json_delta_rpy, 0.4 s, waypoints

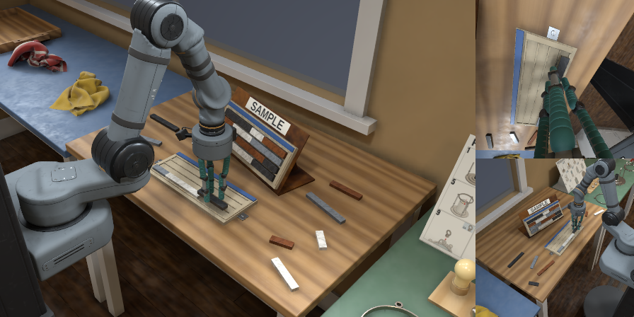R 442 -87 50, 0 0 -100, -49 -87 0, 29. Base. Camera -255 -853 875, 59 57 -57, 70 -71 1

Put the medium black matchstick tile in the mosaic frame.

{"arm": {"position": {"x": -4.3, "y": -7.8, "z": -3.0}, "rotation": {"roll": -0.4, "pitch": 0.1, "yaw": -0.1}, "grip": 0.15}}
